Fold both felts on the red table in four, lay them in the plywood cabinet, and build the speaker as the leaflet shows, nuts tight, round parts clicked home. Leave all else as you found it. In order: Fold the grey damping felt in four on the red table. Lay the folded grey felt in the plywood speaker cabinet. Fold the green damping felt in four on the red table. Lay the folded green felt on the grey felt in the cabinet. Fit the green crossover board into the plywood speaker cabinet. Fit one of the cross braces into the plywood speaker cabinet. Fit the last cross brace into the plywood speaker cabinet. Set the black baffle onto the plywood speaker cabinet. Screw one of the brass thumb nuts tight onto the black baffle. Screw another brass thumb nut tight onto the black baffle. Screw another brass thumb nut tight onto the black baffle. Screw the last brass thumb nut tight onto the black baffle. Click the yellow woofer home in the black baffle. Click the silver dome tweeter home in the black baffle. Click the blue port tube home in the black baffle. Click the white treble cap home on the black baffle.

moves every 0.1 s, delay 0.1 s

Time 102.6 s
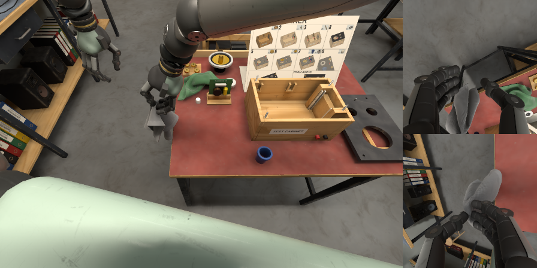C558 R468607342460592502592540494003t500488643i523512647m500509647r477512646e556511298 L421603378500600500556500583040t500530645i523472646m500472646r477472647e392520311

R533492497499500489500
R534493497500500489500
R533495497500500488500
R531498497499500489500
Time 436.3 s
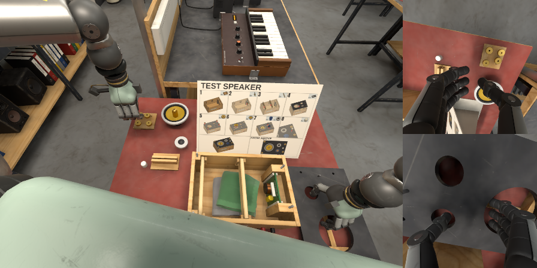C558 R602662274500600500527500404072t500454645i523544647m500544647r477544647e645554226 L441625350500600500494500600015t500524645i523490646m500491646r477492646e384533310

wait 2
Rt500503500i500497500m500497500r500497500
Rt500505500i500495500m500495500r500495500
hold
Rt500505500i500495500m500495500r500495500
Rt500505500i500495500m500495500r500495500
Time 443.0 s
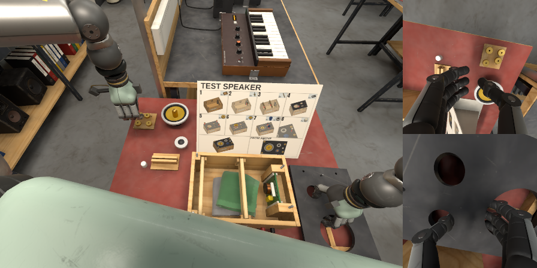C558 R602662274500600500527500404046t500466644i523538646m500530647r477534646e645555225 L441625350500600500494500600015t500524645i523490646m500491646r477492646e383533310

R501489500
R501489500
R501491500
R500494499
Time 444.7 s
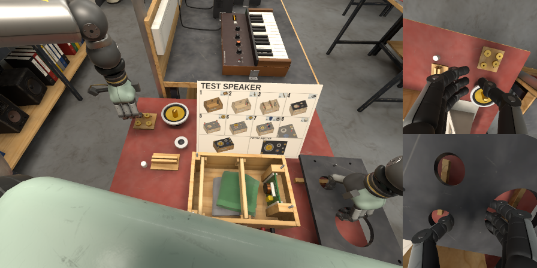C558 R605645278500600500527500404046t500466644i523538646m500530647r477534646e645552222 L439626352500600500488500599015t500524645i523490646m500491646r477492646e383534310

R500473507500502500500 L496503504501497500500
R500472508e499486507 L496504505501496500500
R499473508500501499500e499480510 L497504506500496499500
R499474508500502499500e499479509 L497505507500496499500
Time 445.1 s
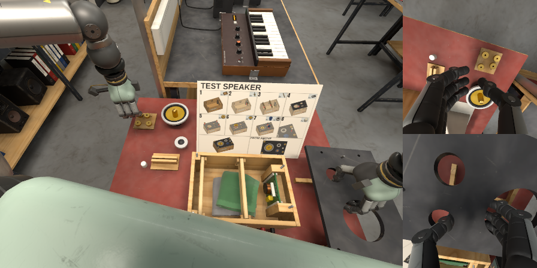C558 R606634281499600500525500403046t500466644i523538646m500530647r477534646e645548223 L438628355500600500483500598015t500524645i523490646m500491646r477492646e384534311

R499478507e498481509 L497505506500496500500
R498484507500504500500e498485509 L497505505500496500500
R496489506500508500500e498489510 L496504505500496500500
R491491505500510500500 L495504505501496500500
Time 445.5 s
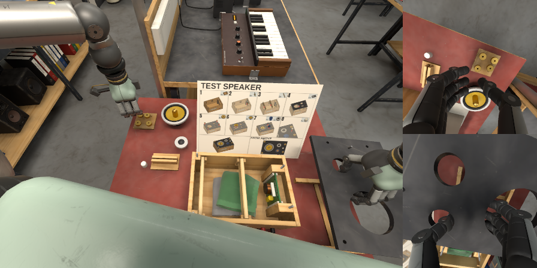C558 R605625285500600500522500402046t500466644i523538646m500530647r477534646e644541225 L437630358500600500477500597015t500524645i523490646m500491646r477492646e385535312

R486492506500512500500 L495505504501496500500
R482493506500512499500 L495504504500496500500
R480494506500512499500 L494504505500497500500
R478494506500512500500 L495505505500497500500
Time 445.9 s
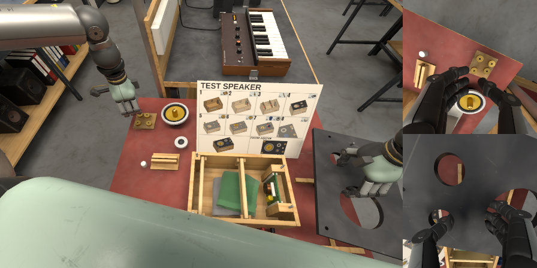C558 R600623288500600500504500400046t500466644i523538646m500530647r477534646e643537232 L435632360500600500471500596015t500524645i523490646m500491646r477492646e385536312

R477495505500512500500 L495504504500496500500
R477496505500512500500 L496503503500496500500
R478497504500512500500e492488523 L496504503500496500500
R480498503500512500500e492489521 L496504504501496500500
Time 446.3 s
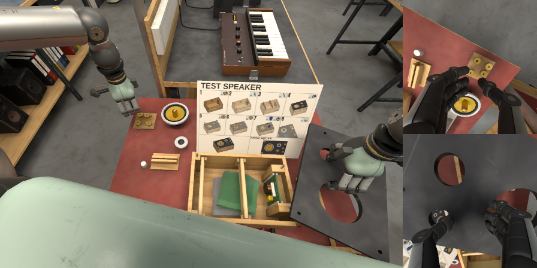C558 R591621291500600500486500401046t500466644i523538646m500530647r477534646e641532241 L433634362500600500466500594015t500524645i523490646m500491646r477492646e385537313

R481498503500512500500e492491520 L496503504501497500500
R481498502500512500500e491492520 L497503504500497500500
R481498502500512500500 L498503504500497500500
R482498502499512500500 L498503504500498500500
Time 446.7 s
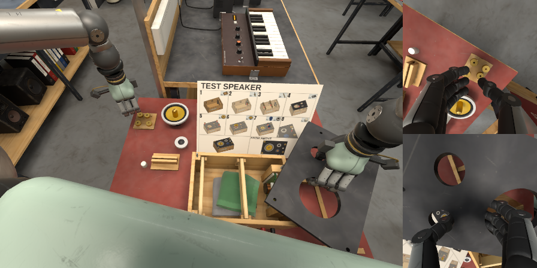C558 R582621293500600501468501405046t500466644i523538646m500530647r477534646e637528250 L431637365500600500461500592015t500524645i523490646m500491646r477492646e386538313

R482498502499512501500 L497503504500498500500
R482498502500512501500 L498503503500497500500
R482498501500512500500 L498502503501497500500
R481499501500512500500 L498501503501497500500
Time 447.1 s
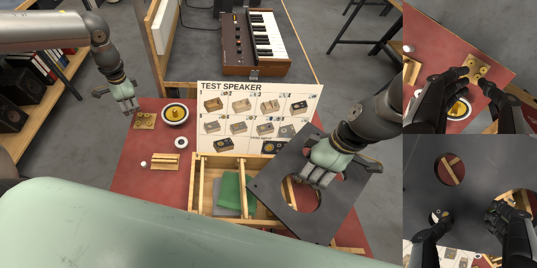C558 R574621294500600500451500413046t500466644i523538646m500530647r477534646e633526258 L430638367500600500457500590015t500524645i523490646m500491646r477492646e387539314

R480499502500512500500 L498502503500497500500
R480498502500512500500 L498502503500497500500
R480498502500513500500e485492519 L499502503500497500500
R480499500499513500500 L499502503500498500500
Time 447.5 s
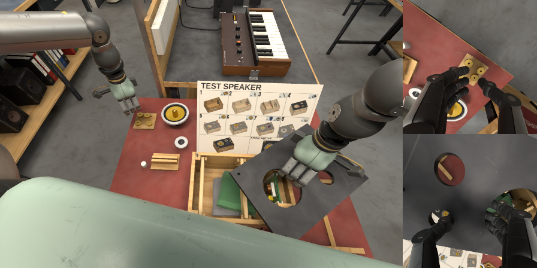C558 R566621296500600500436500423046t500466644i523538646m500530647r477534646e628525266 L430640369500600500453500588015t500524645i523490646m500491646r477492646e388540315

R479499500499512500500 L499502502500498500500
R477498499500512500500 L499501503
R475498498500512500500 L499501503501498500500
R474499496500512501500 L499501502
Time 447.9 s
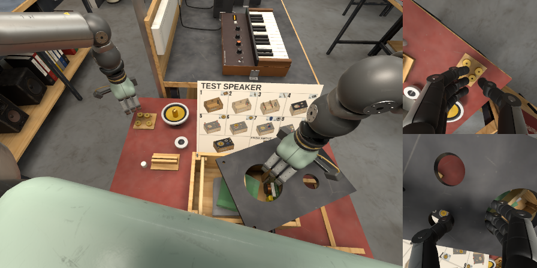C558 R556622296501600500422500437046t500466644i523538646m500530647r477534646e621522275 L429641370500600500450500587015t500524645i523490646m500491646r477492646e389540316

R473499495500512501500 L499501502500499500500
R475499495499512500500 L499500502500498500500
R476499495499512500500e476497518 L499500502
R478500495500512500500e478496515 L500501501500499500500
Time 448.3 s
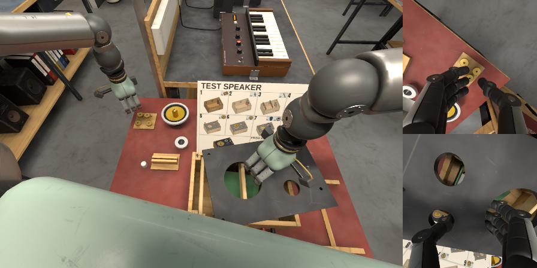C558 R545622295500600500412500452046t500466644i523538646m500530647r477534646e611522284 L429642372500600500448500585015t500524645i523490646m500491646r477492646e389541316

R480500495500512501500 L500501501500499500500
R484500496500509501500 L500500501500498501500
R487500496500507500500 L501500501
R492500497500505500500 L502500500500499500500
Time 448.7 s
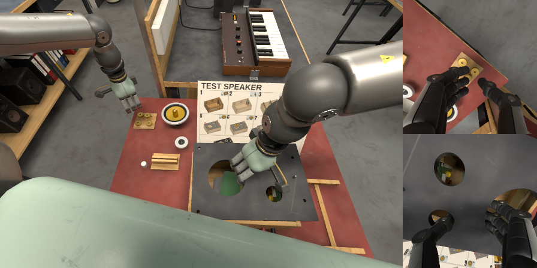C558 R536622294500600500405500468046t500466644i523538646m500530647r477534646e603521290 L428642373500600500446500584015t500524645i523490646m500491646r477492646e391541317

R495500498
R498499498500501501500 L501499499
hold
R501498499
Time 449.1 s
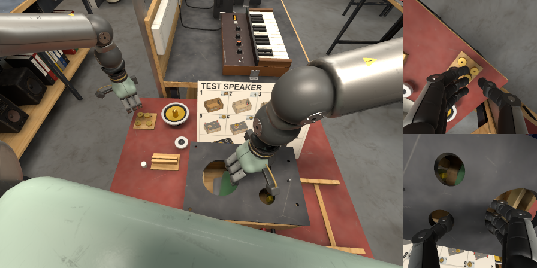C558 R533623293500600500404500473046t500466644i523538646m500530647r477534646e600522292 L429643373500600500445500584015t500524645i523490646m500491646r477492646e391541318

hold
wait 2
Rt500543481i500473493m500473491r500474494
R501498498
hold
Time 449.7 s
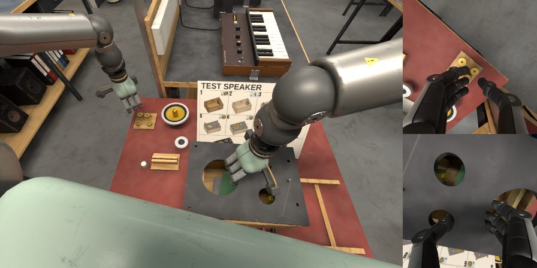C558 R533623293500600500404500473046t500466644i523538646m500530647r477534646e600522292 L429643373500600500445500584015t500524645i523490646m500491646r477492646e391541318

hold
R502500498
R503501498
R504502498499499500500
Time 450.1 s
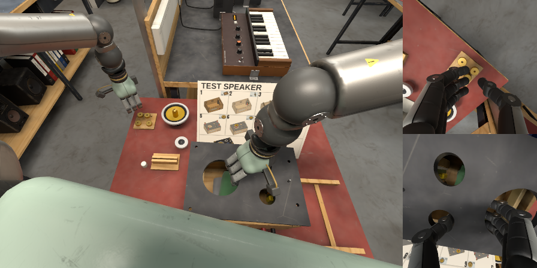C558 R533624293500600500404500473046t500466644i523538646m500530647r477534646e600522292 L429643373500600500445500584015t500524645i523490646m500491646r477492646e391541318

R504504498
R503505498500499500500
R501504498500498500500
R500504498
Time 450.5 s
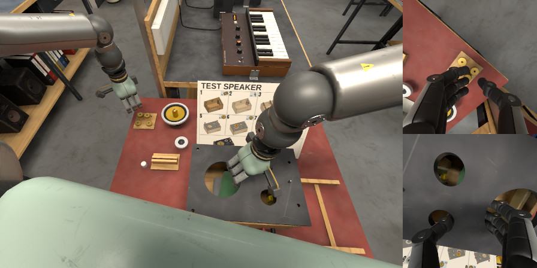C558 R535626293500600500404500471046t500466644i523538646m500530647r477534646e601524292 L429643373500600500445500584015t500524645i523490646m500491646r477492646e391541318

R501504499500500500500
R501503499
R501502498
hold
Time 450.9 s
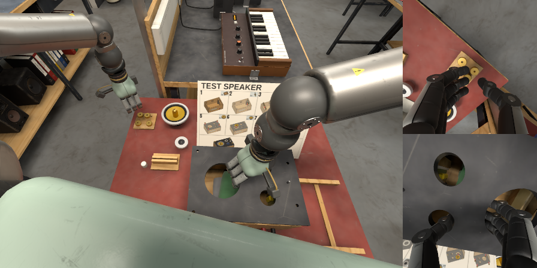C558 R535628293500600500404500471046t500466644i523538646m500530647r477534646e601525293 L429643373500600500445500584015t500524645i523490646m500491646r477492646e391541318

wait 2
R500499499
R500500499
R500500499
R500501499
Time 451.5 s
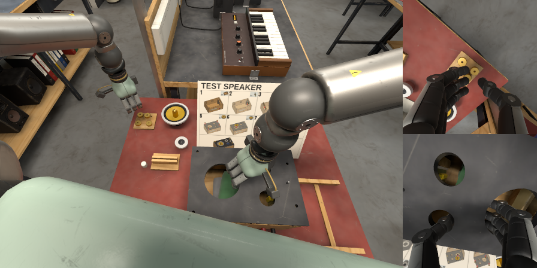C558 R534629293500600500404500471046t500466644i523538646m500530647r477534646e601526293 L429643373500600500445500584015t500524645i523490646m500491646r477492646e391541318

R500501499
R501501498
R501501498
R501501499
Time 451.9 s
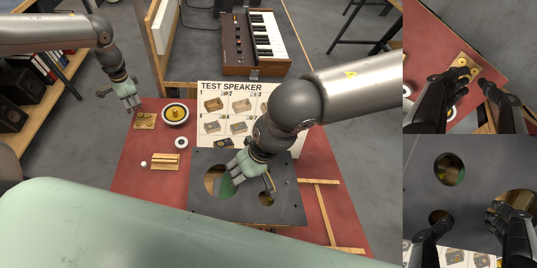C558 R534630293500600500404500471046t500466644i523538646m500530647r477534646e600527294 L429643373500600500445500584015t500524645i523490646m500491646r477492646e391541318

R500501499
R500501499
R501501498
R501501498
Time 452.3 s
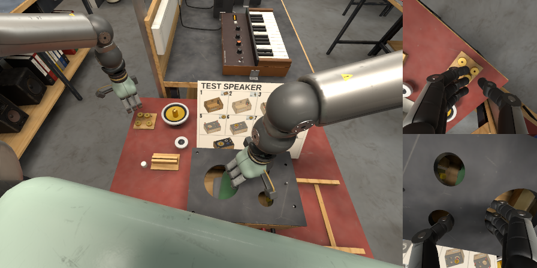C558 R534631293500600500404500471046t500466644i523538646m500530647r477534646e600528294 L429643373500600500445500584015t500524645i523490646m500491646r477492646e391541318

hold
hold
hold
R500499499
R501500499
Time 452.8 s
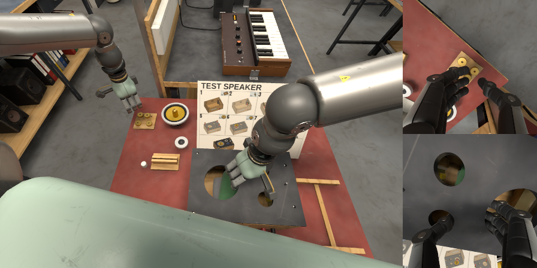C558 R534632293500600500404500471046t500466644i523538646m500530647r477534646e600528295 L429643373500600500445500584015t500524645i523490646m500491646r477492646e391541318

R501502498
R501503498
R500503499
R500503499
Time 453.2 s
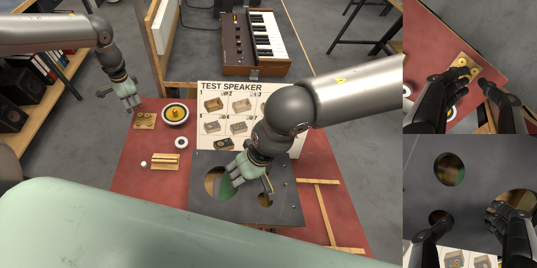C558 R534634292500600500404500471046t500466644i523538646m500530647r477534646e600530295 L429643373500600500445500584015t500524645i523490646m500491646r477492646e391541318

R500503499
R501503499
R501503498
hold
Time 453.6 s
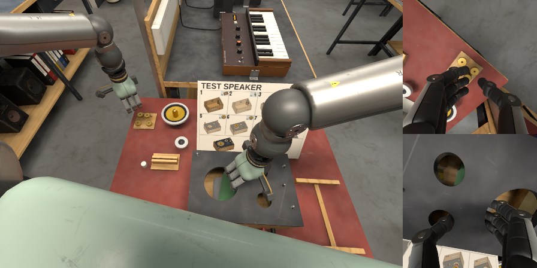C558 R534636293500600500404500471046t500466644i523538646m500530647r477534646e600531296 L429643373500600500445500584015t500524645i523490646m500491646r477492646e391541318

R501500499
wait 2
Rt500524494i500486498m500486497r500486498 L500499499
R501499499t500501500i500499500m500499500r500499500
Rt500499500i500501500m500501500r500501500
hold
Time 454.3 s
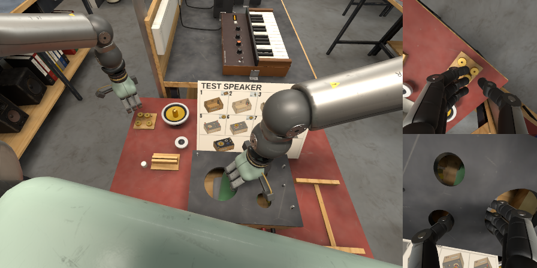C558 R534636293500600500404500471049t500464645i523539646m500531647r477535647e600532296 L429643374500600500445500584015t500524645i523490646m500491646r477492646e391541318

Rt500500499i500501500m500500499
Rm500501500r500501500
Rt500496500i500504500m500505500r500504500
Rt500491501i500508500m500513500r500508500
Ri500508500m500511500r500508500
R500498499t500495501i500503500m500506500r500504500
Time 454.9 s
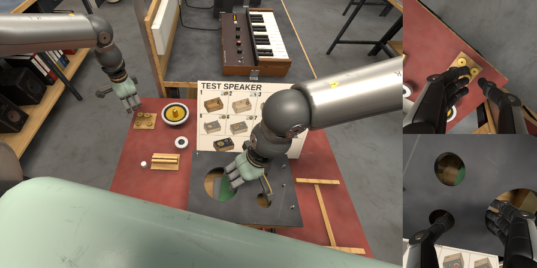C558 R535636293500600500404500471064t500459645i523545647m500540647r477541647e600532296 L429643373500600500445500584015t500524645i523490646m500491646r477492646e391541318

R500495499t500498500i500499500
R500490499i500497500r500499500e500490497
R501486498i500497500
R501482499500499500500i500497500
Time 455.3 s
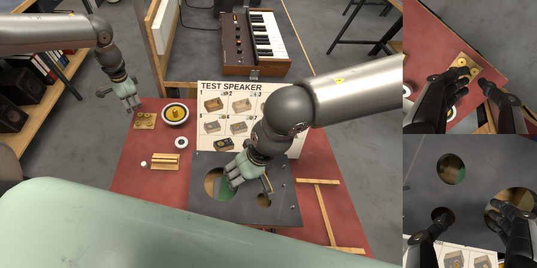C558 R534633293500600500404500471070t500455645i523546647m500543647r477544647e600529295 L429643373500600500445500584015t500524645i523490646m500491646r477492646e391541318

R503479500500497500500
R507476502500495500500
R513475504500494500500
R518479504501492501500
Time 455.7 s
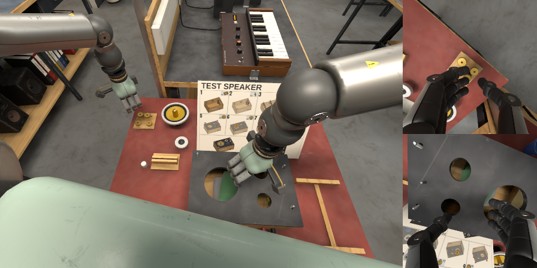C558 R536624294500600500406500465070t500455645i523544647m500543647r477543647e603523291 L429643373500600500445500584015t500524645i523490646m500491646r477492646e391541318

R522487502502489503500
R527494500502487505500
R532496499502487506500e542507462
R537497498503486506500e544510454
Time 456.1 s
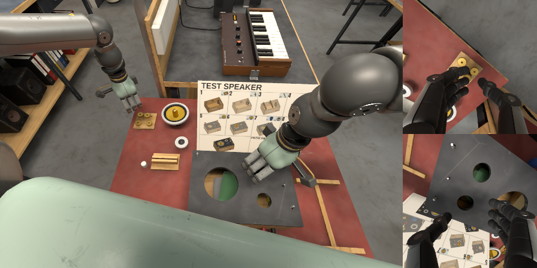C558 R546619295494600502413496450070t500455645i523544647m500543647r477543647e615521280 L429643374500600500445500584015t500524645i523490646m500491646r477492646e391541318

R541497497503486506500e544516447 Le502497503
R543498497503486507500e541520442
R543499497503485507500
R542499496503485506500
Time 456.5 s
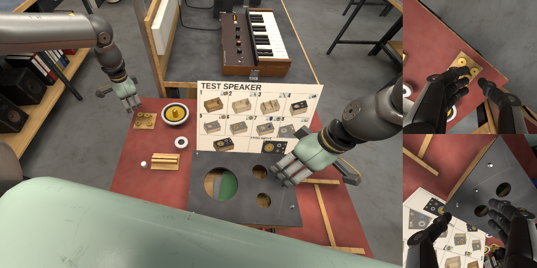C558 R564618294483599504427490433070t500455645i523544647m500543647r477543647e634528257 L428643374500600500446500584015t500524645i523490646m500491646r477492646e391541318

R539499496503486506500
R536500495503486506500
R533501495505486507500
R531503494506486507500
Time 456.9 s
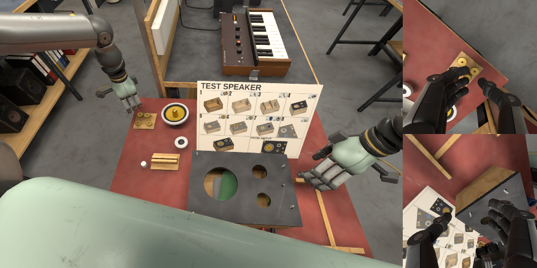C558 R580618293472596504444487418070t500455645i523544647m500543647r477543647e643538234 L428643374500600500445500584015t500524645i523490646m500491646r477492646e391541318

R529505493507487507500
R528507493507487508500
R527509493506487508500
R526510493506487508500
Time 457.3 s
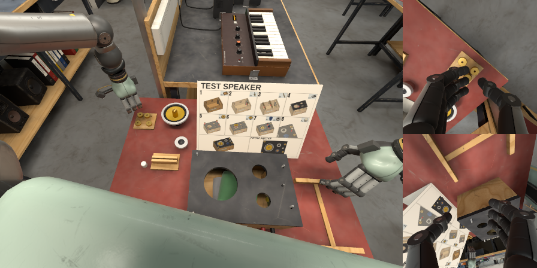C558 R592621290459591506463490408070t500455645i523544647m500543647r477543647e645547217 L428643374500600500445500584015t500524645i523490646m500491646r477492646e391541318

R524511492507487507500
R523512492507489507500
R521514491506490506500
R517514491505492505500
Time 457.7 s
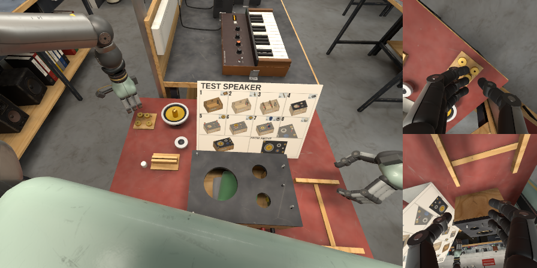C558 R603626287448585507480495402070t500455645i523544647m500543647r477543647e644552209 L428643374500600500445500584015t500524645i523490646m500491646r477492646e391541318

R513512493504494504500
R508507495503497502500
hold
R499500499
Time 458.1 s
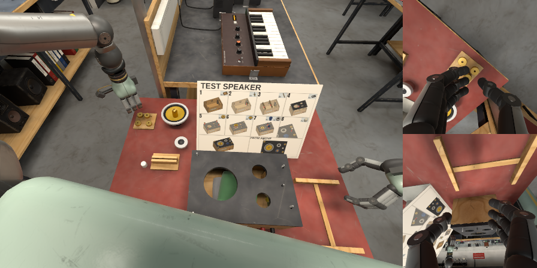C558 R608631285443582507488500401070t500455645i523544647m500543647r477543647e644554207 L428643374500600500445500584015t500524645i523490646m500491646r477492646e391541318

hold
hold
R500499499
Li500500501r500499500
Lt500508502i500487505m500491503r500486504
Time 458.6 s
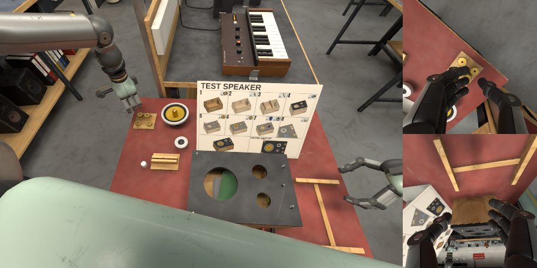C558 R608631285443582507488500401070t500455645i523544647m500543647r477543647e644554207 L428643374500600500445500584015t500524645i523490646m500491646r477492646e391541318

Lt500524505i500456506m500471506r500462507
Lt500540503i500431496m500449504r500427495
Lt500542498i500432485m500455500r500424482
Lt500531495i500450478m500464495r500447479
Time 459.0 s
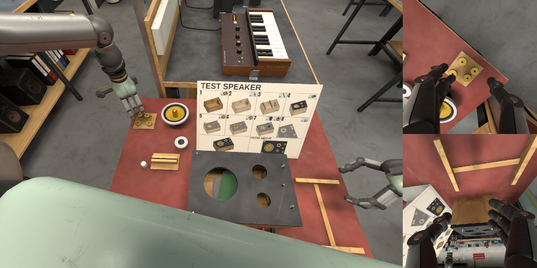C558 R608631285443582507488500401070t500455645i523544647m500543647r477543647e644554207 L428643374500600500445500584079t500551650i523437651m500454653r477438651e391541318

Lt500516496m500479495r500475485
Lt500508497i500486489m500488496r500490492
Lt500505498r500496497
L500499499500499500500t500501499m500500499r500497497
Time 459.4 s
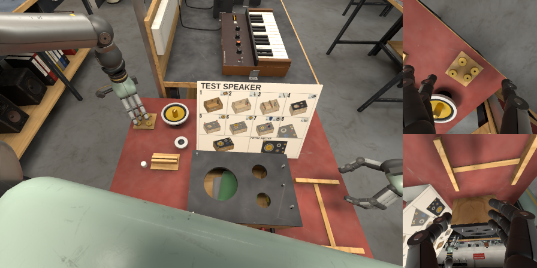C558 R608631285443582507488500401070t500455645i523544647m500543647r477543647e644554207 L428643374500600500445500584126t500573646i523400631m500427647r477400632e391541318

L500499499500496500500t500497499m500504500r500498498
L500500500501492500500t500493500m500508500
L499500501501487500500t500491500m500510500
L499500501500484500500t500490500m500510500
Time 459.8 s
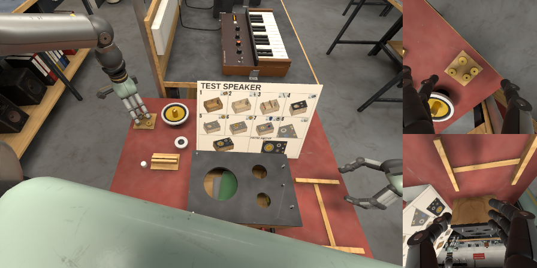C558 R608631285443582507488500401070t500455645i523544647m500543647r477543647e644554207 L428643374500600500438500579118t500569646i523398629m500433647r477398630e391541318

L499501501500483500500t500491499m500510499
L499501501500482500500t500493499m500510499
L499501501500482500500t500494500m500511500
L500501501501483500500t500494500m500511500
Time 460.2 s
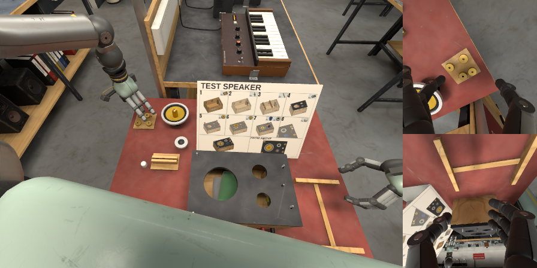C558 R608631285443582507488500401070t500455645i523544647m500543647r477543647e644554207 L428644375500600500420500560094t500559645i523398629m500447646r477398629e391543319

L500501501501483500500t500493500m500511501
L500501500500482500500t500492499m500511500
L499502500500482500500t500491500m500511500
L500502501500483500500t500491500m500512500
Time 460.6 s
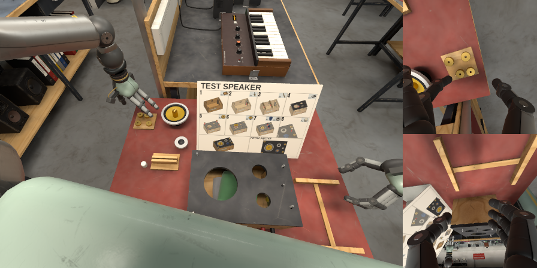C558 R608631285443582507488500401070t500455645i523544647m500543647r477543647e644554207 L428644376500600500407500536074t500552645i523398629m500460647r477398629e391544319

L500502501500483500500t500491500m500511500e504500503
L500502501500482500500t500491500m500505500
L500502501501482500500t500491500m500504500
L500503500501483500500t500491500
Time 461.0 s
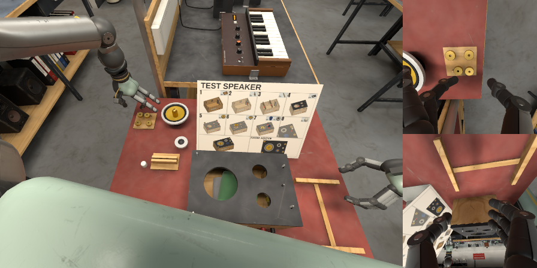C558 R608630285443582507488500401070t500455645i523544647m500543647r477543647e644554207 L429645376500600500400500510054t500542645i523398629m500470647r477398629e392545320

L499503501500483500500t500490500
L499502501500483500500t500496499i500500501m500507498
L500502501500482500500t500485496i500504504m500524492r500504503
L500503501500483500500t500498500i500501500m500499500r500499500
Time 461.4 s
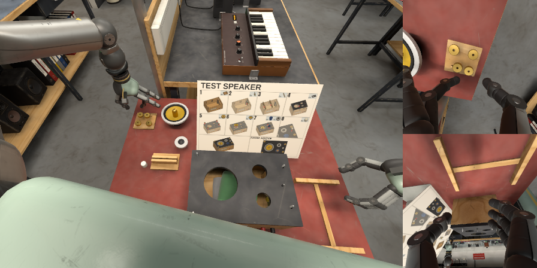C558 R608630285443582507488500401070t500455645i523544647m500543647r477543647e644554207 L429647377500600500401500483039t500533645i523397629m500476646r477398630e392547320

L500503501501483500500t500498501
L499503500501483500500i500497497
L499503500500483500500i500498498
L500503501500482500500
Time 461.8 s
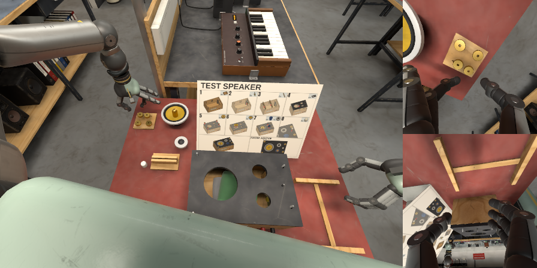C558 R608630285443582507488500401070t500455645i523544647m500543647r477543647e644554207 L428648378500600500409500458038t500529645i523401632m500474646r477398629e392549320

L501504502500482500500e503502504
L500504501501482500500e504503502
L499504501501483500500i500497498e502503502
L499505500500483500500i500495496
